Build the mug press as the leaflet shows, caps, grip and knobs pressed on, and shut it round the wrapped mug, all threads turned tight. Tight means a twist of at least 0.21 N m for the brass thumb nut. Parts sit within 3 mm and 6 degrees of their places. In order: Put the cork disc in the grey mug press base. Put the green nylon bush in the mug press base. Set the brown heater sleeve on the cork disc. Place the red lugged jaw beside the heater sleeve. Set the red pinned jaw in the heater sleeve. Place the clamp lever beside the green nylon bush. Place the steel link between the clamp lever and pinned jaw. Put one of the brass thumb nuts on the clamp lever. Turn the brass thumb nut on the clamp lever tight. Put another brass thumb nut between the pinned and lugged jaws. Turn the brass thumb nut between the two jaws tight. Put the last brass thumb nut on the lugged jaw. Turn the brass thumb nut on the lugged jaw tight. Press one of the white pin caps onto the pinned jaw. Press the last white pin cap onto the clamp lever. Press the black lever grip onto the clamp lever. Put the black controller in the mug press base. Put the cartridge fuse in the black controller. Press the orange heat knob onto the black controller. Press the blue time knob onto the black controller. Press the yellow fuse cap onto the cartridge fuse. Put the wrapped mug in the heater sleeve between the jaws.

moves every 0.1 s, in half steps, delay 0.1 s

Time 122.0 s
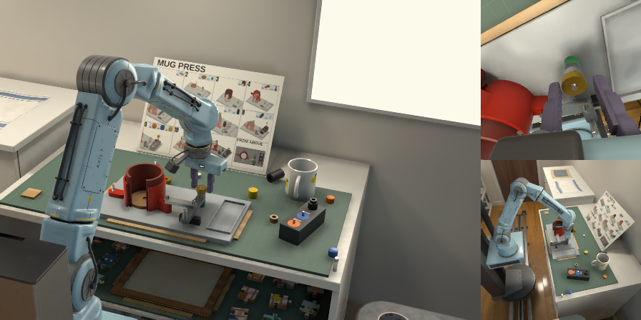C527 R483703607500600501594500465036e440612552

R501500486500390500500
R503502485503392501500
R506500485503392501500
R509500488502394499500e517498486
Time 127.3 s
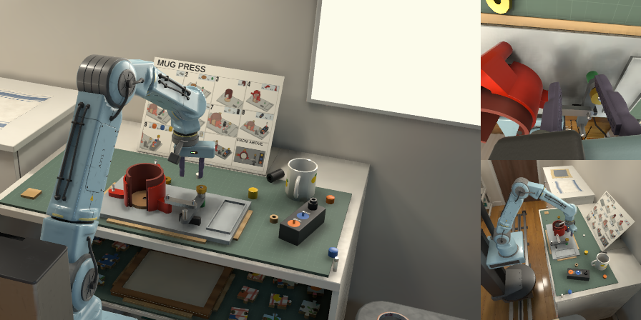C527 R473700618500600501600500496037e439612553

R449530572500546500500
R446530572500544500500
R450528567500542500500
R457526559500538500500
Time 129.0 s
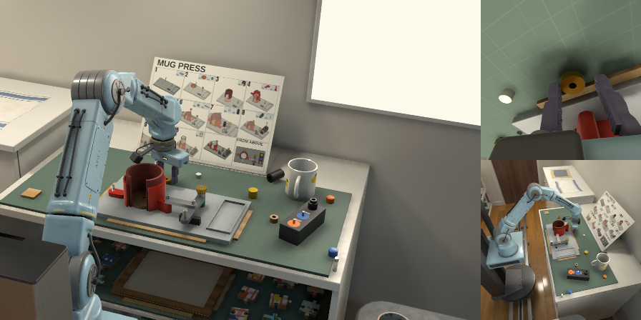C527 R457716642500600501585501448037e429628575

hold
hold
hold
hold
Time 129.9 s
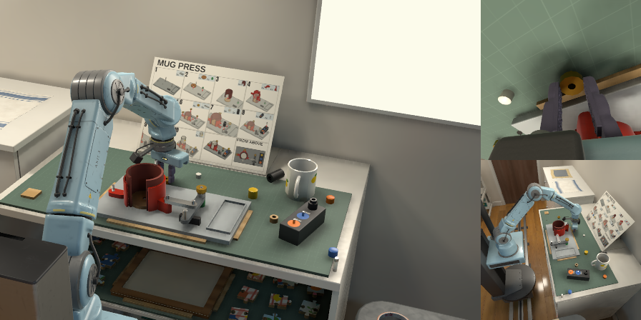C527 R457716642501600501585500448025e429628576

R500424500
R500406500500498500500
R497408495500488500500
R496420489500476500500
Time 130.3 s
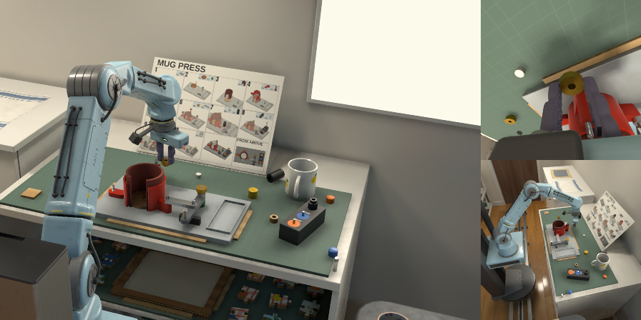C527 R457699641501600501586500449025e429624571

R493444479501462502500
R490468469501448502500e499474466
R488484463500438500500
R487490461500436500500
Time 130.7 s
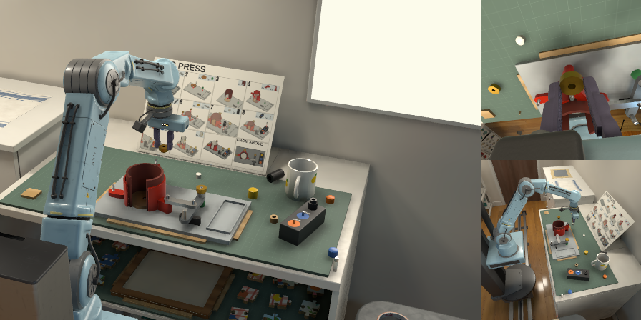C527 R455689636500600502598500479025e429618563

R489490460500434500500
R487490461500436500500
R487492464500438500500
R490494469500448500500
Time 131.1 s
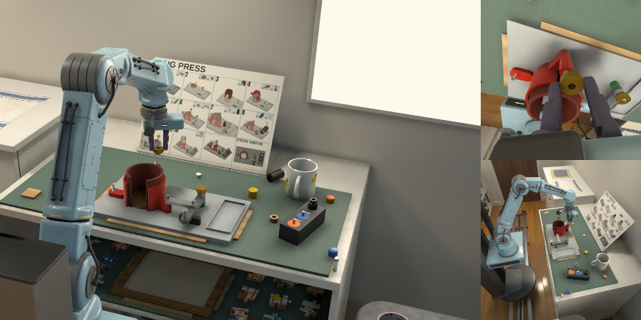C527 R452687627500600501596500528025e430612555

R494504481500466500500
R497514490500484500500
R498514497
R499504498500498500500
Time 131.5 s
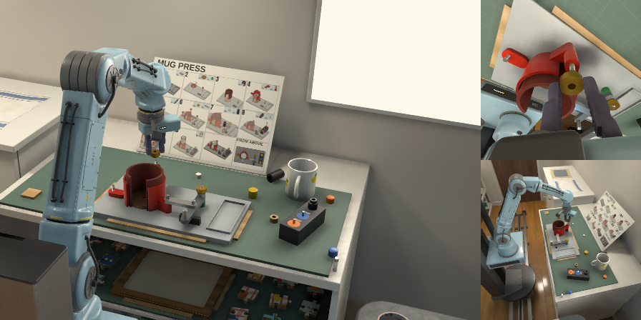C527 R451689624500600501587500549025e431610551

hold
hold
hold
R503504501
R505508504501500497500
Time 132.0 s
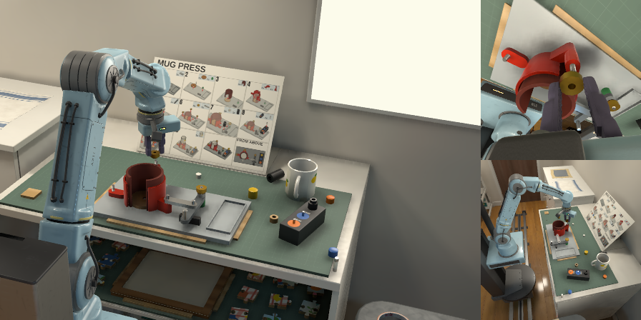C527 R451689624500600501587499549025e431610551

R505508504
R503508501
R502508499
R500510500
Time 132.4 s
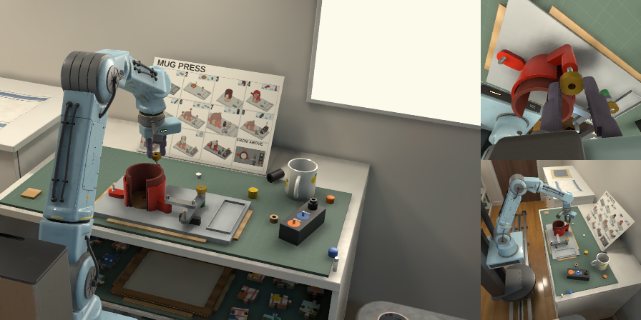C527 R452691624501600501587498549025e431610552

R500510500
R501512502
R500510500
R500510500
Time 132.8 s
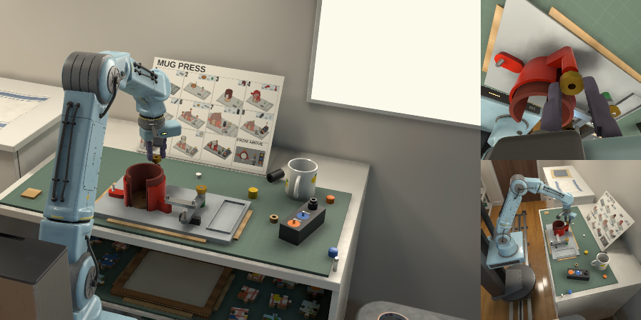C527 R452693624501600501587498549025e431611552

R500510500
R500508500
R502506499499500498500
R500500500500500500500
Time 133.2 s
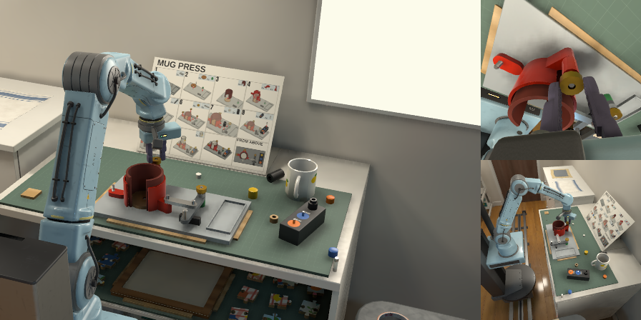C527 R452694624501600501587498549025e431611553

hold
hold
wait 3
R499502503498524501500
R498502505498550501500
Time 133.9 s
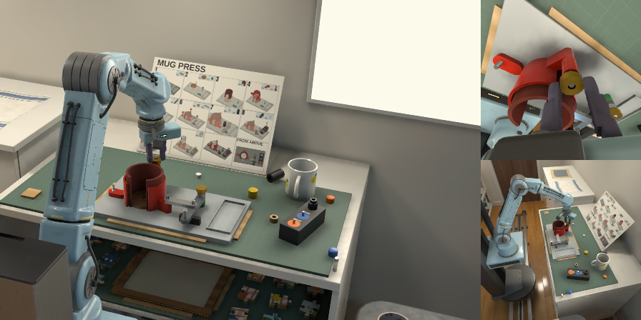C527 R452694625501600501590499543025e431611553

R498502508498576501500
R500502512500594500500
R502502512500604500500
R504502511500604500500
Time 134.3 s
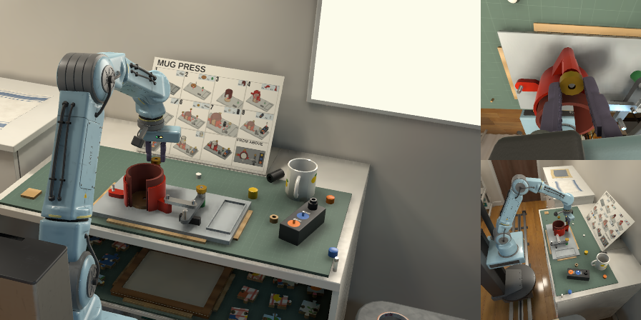C527 R451694626501600501599499489025e428612555

R507502512500604500500
R508502509500602500500
R509502508500584500500
R507502505500564500506
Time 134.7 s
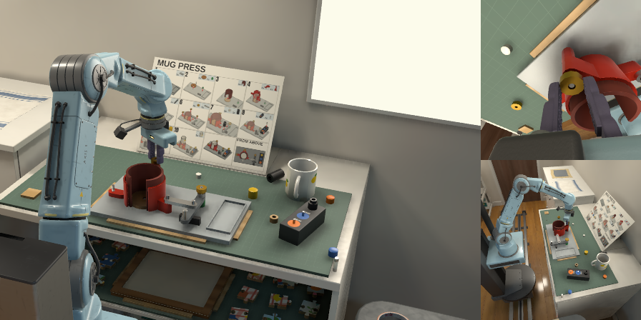C527 R452694628501600501565500424025e424614558

R506502503500536500500
R504502503500508500510
R498502501500476500500
R491500500500450500500
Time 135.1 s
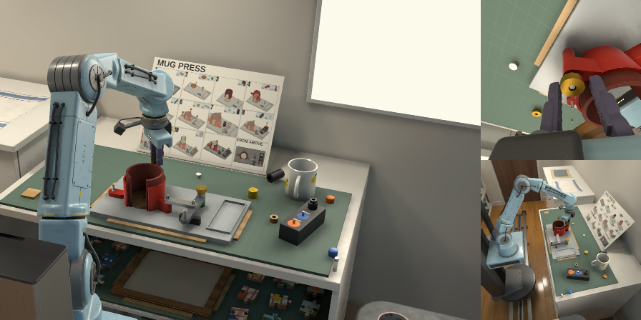C527 R453694629500600500550500413035e422615560

R488500495500422500500
R491500492500402500500
R495500487500394500500
R496500484500390500500
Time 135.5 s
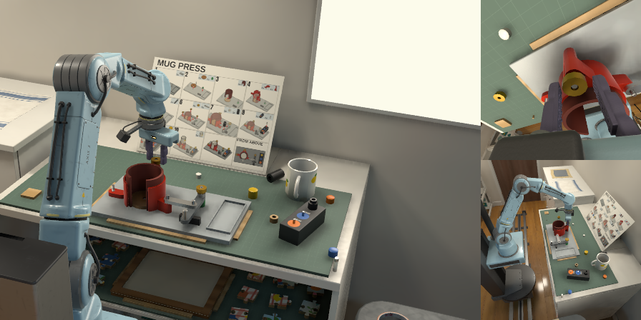C527 R451694628501600500591500459035e425614558

R497500483500392500500
R501500486500394500500e516492484
R506500490500414500500e512494489
R505500493500434500500
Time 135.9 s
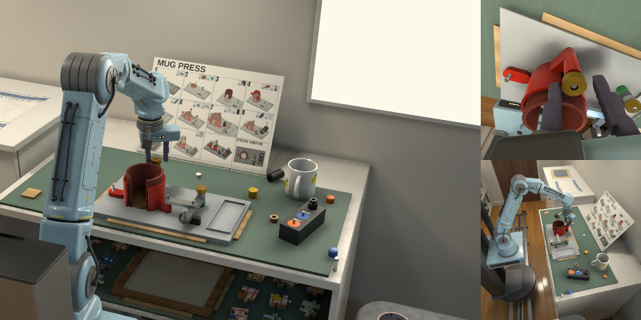C527 R451695625501600500594499535035e430612554

R505500497500464500500
R504500503500492500488
R502500503500524500500
R498500505500552500500
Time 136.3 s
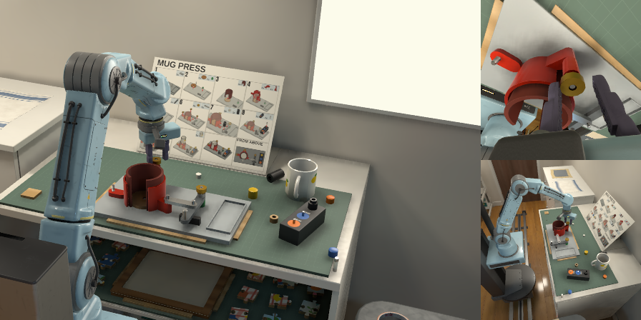C527 R452694624501600500585499553032e432611553

R499500510500580500500
R498500513502598499495
R501500513502608499500
R503498514500608500500
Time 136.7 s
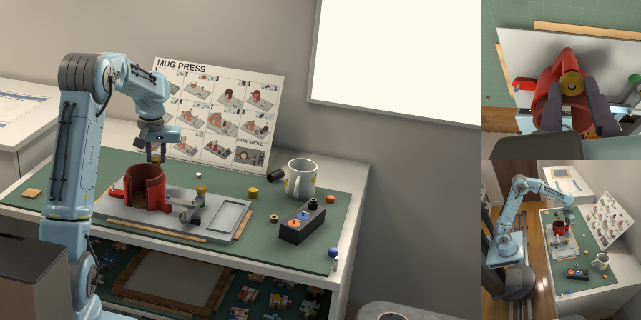C527 R451695626501600500600499494026e429612555

R507498512500612500500
R509498511502606499500
R509498508502590499500
R508498507502568499500
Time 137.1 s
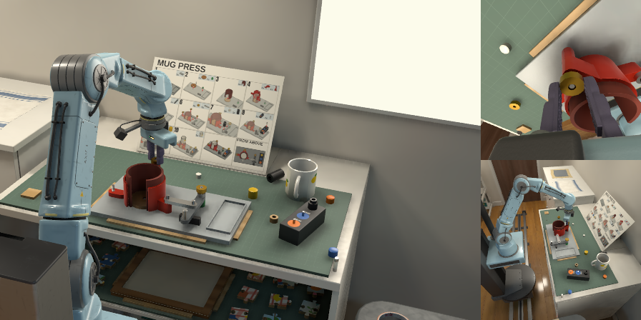C527 R452695628500600501566500425025e424614558

R506498503500538500500
R504498503500508500510
R499498503502478499500
R495498503502450499500
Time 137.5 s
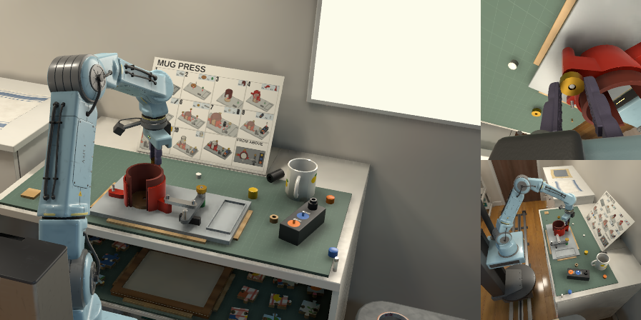C527 R453695629500600501550500413028e422615560

R491500496500422500500
R490500490499402498500
R492500486499394498500
R494500485500390500500e516490484
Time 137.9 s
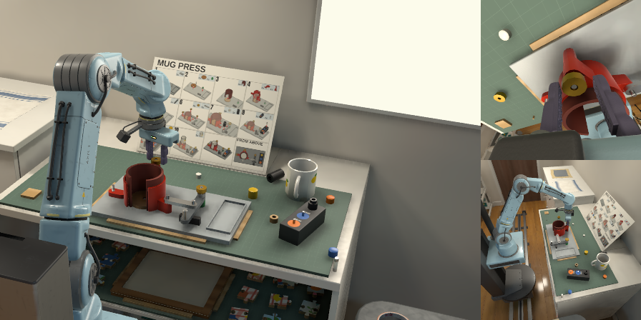C527 R451694628501600501591499458036e426613558

R500502484498392501500
R501500486500394500500
R505500488500412500500
R507500492500434500500
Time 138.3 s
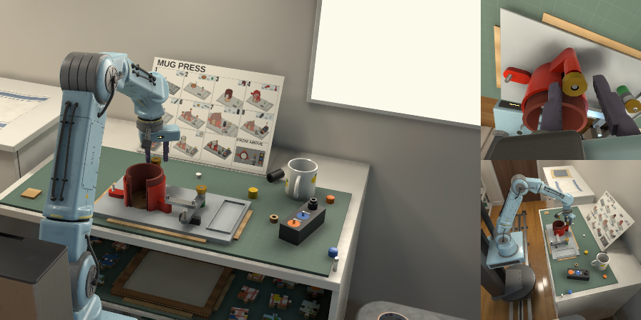C527 R451695625501600501594499535036e430612554

R505500497500466500500
R504500503500492500487
R500500504500524500500
R498500505500552500500
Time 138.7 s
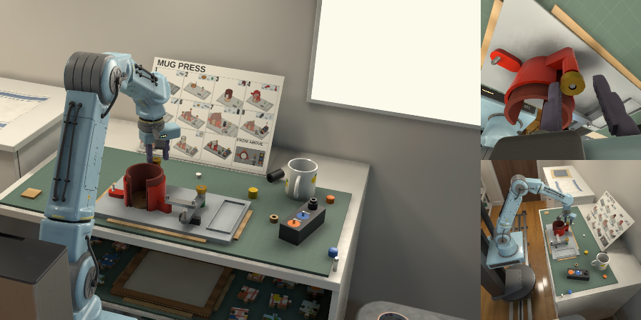C527 R452694624501600500587499549036e432611553

R498500508500578500500
R498500513500598500500
R502500515500608500500
R505500513502608499500
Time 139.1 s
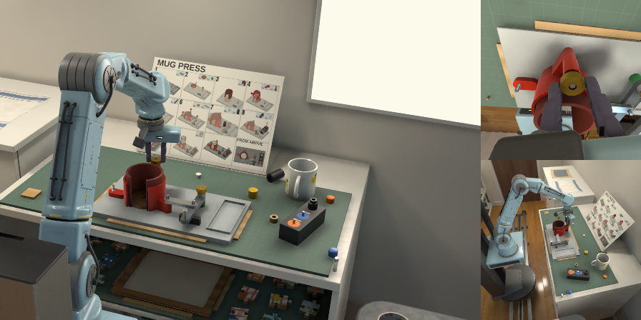C527 R451694626501600500600499493027e429612555

R507500512502608499500
R508500509500604500495
R508500507500590500500
R507500505500568500500
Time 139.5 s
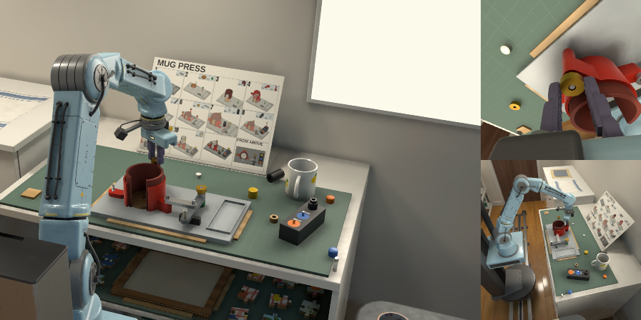C527 R452695628501600501566500425026e424614558

R504500503500536500500
R503500501500512500500
hold
hold
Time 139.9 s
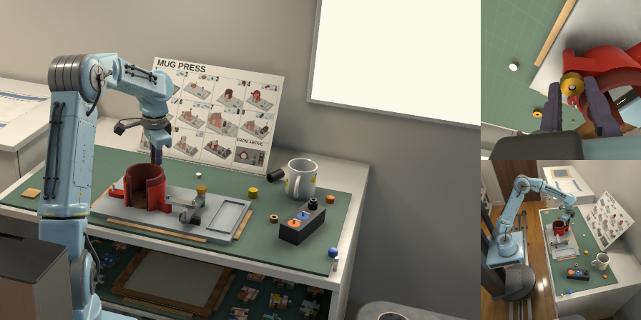C527 R453695629500600501546501411025e422615560

R496500500500474500510
R491500500500446500500
R489500497500420500500
R491500492500402500500e513492486
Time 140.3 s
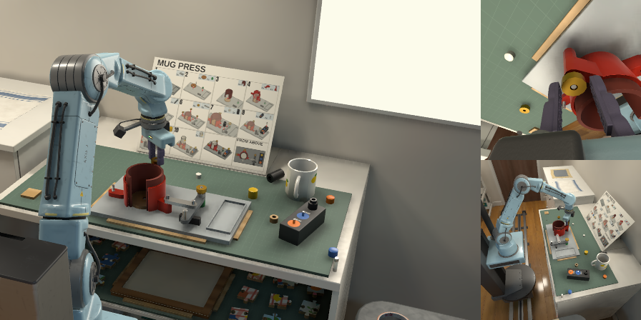C527 R452695629501600501574500433036e425614559

R492500486500392500500
R494500485500392500500
R500500484500392500500
R503500485500394500500
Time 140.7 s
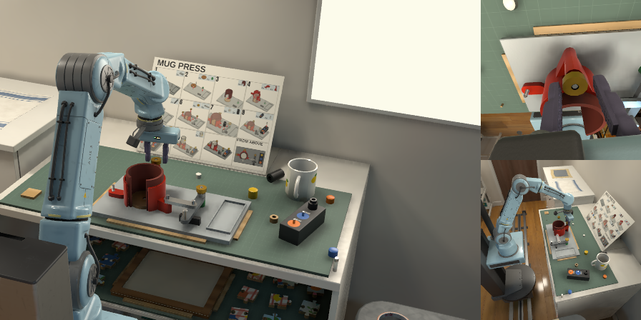C527 R451695626501600501600499508036e429612555

R503500489500412500500
R505500493500434500500
R505500497500466500500
R505500502500492500487
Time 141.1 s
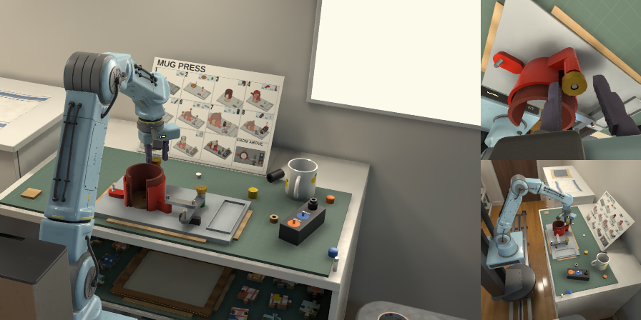C527 R452695624501600500584499555036e432611553

R502500503500524500500
R498500505500552500500
R497500511500580500500
R498500513500598500500
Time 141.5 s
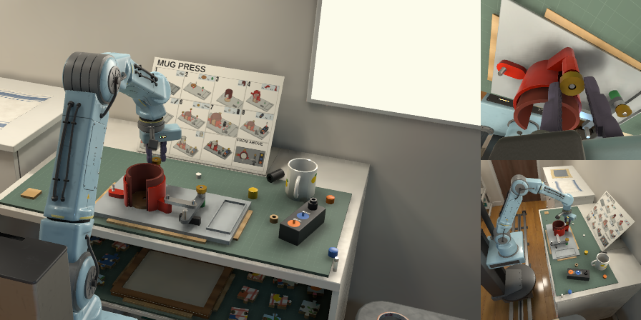C527 R452695625501600500595499531026e431611554

R501500513500606500495
R503500514500608500500
R507500512500610500500
R509500511502608499500
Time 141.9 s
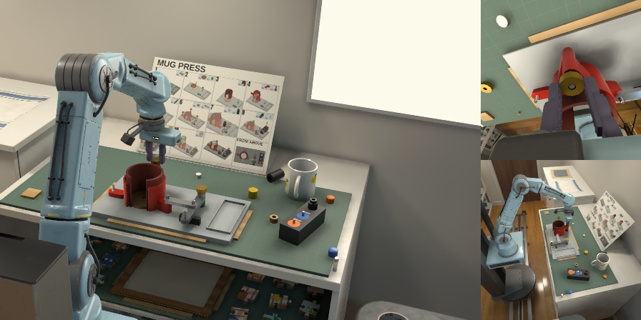C527 R452695627500600500589500455025e427613557

R509500508501590497500
R508498507500568500500
R506498503500538500500e486506508
R504498503500510500510
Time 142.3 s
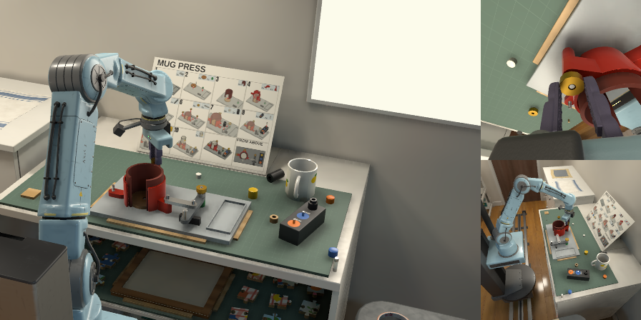C527 R453695629500600501548501413026e423615559

R498498501500478500500
R494500501500448500500
R488502495499420498500
R490502490499402498500
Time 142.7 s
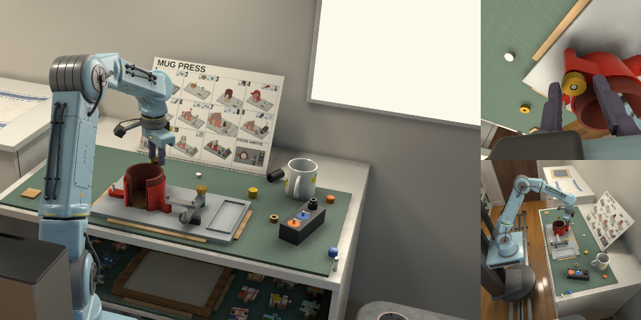C527 R452695629500600501568500427036e423615560

R494500485500394500500
R497500486500392500500
R498500485500392500500
R501500486500394500500
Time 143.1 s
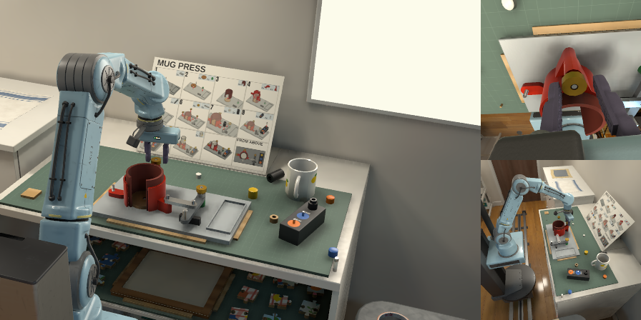C527 R451695626501600500600499509036e429612555

R505500488500414500500
R505498493500436500500
R505500497500464500500
R505500502500492500487
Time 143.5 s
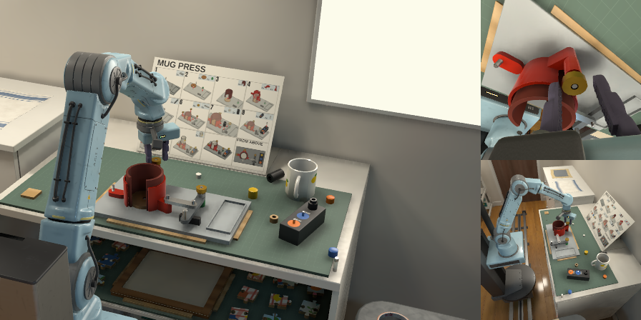C527 R451695624502600500584498554036e432611553

R500500504500524500500
R497500506500552500500
R496500509500578500500
R498500513500598500500e473506517
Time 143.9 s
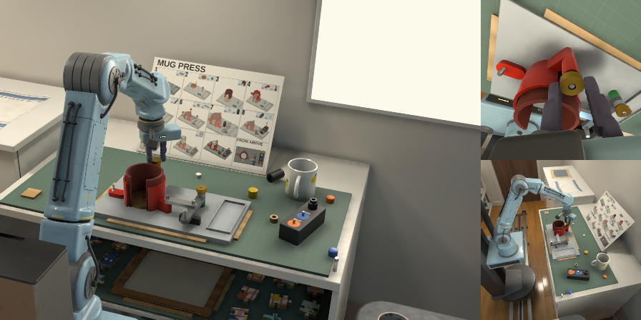C527 R452695625502600500595498532026e431611553

R501500513500608500495e471508518
R503500514502610499500
R505500513502610499500
R509500511502606499500
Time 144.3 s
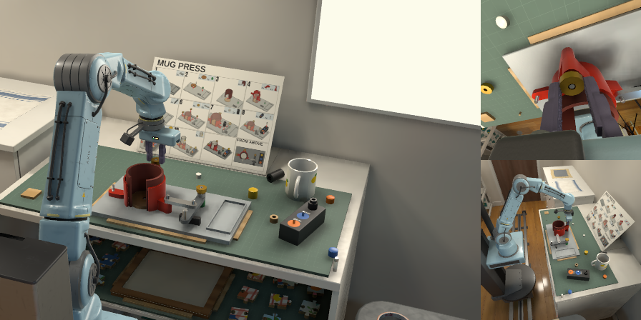C527 R452695627501600500584499446025e425614558

R509500508500590500500
R507500505500566500500
R506500503502536499500
R503500501502508499510
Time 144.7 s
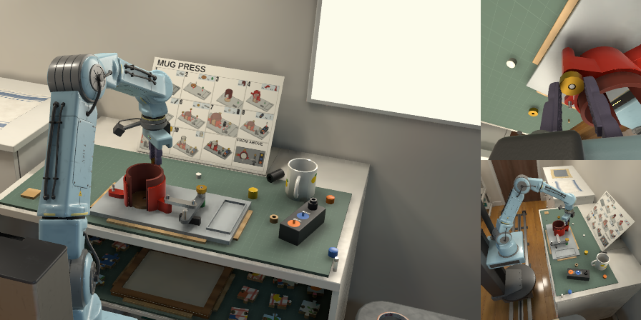C527 R453695629500600500547500412025e422615560

R498500501500478500500
R494500501500450500500
R491500496500422500500
R490500490500400500500
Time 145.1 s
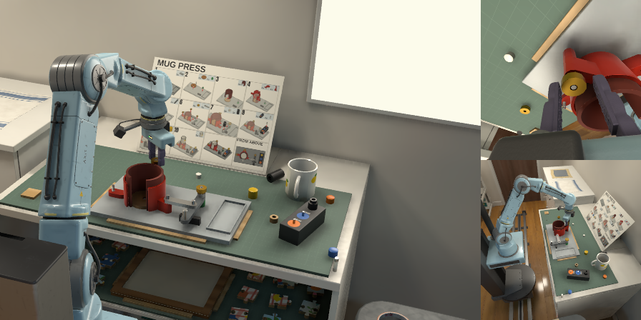C527 R452695629501600501568500427036e423615559

R493500488500394500500
R495500487500394500500
R498500485500392500500
R502500483500394500500
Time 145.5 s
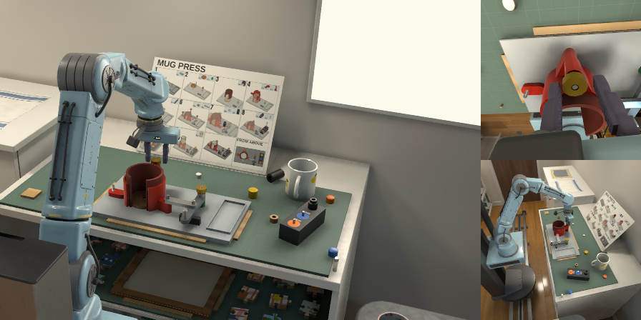C527 R451695626501600501600499498036e428612556

R505500488500412500500e512494489
R505498493500434500500
R503500498500464500500
R505500502500492500487
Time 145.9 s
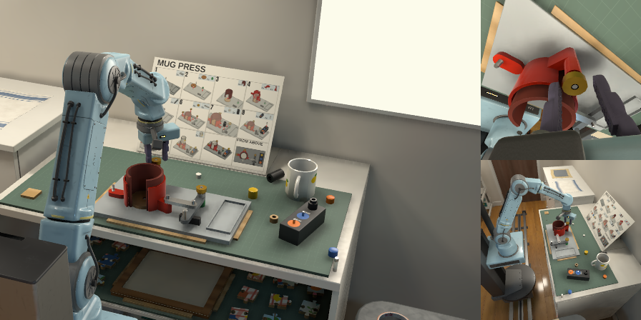C527 R451695624501600501583499555036e432611553

R502500503500524500500
R498500505500552500500
R496500509500580500500
R498500513500600500500
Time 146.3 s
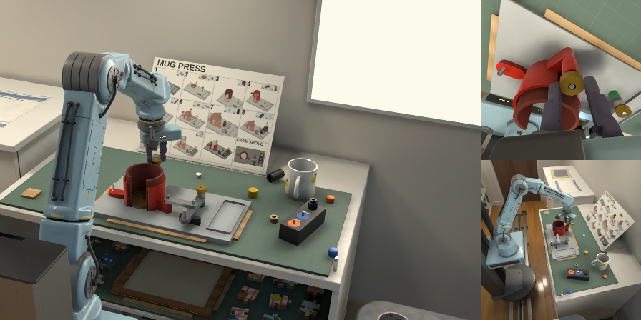C527 R452695625501600500595499532026e431611554

R501500513500608500495
R502500512500608500500
R505500513500608500500
R509500511502606499500
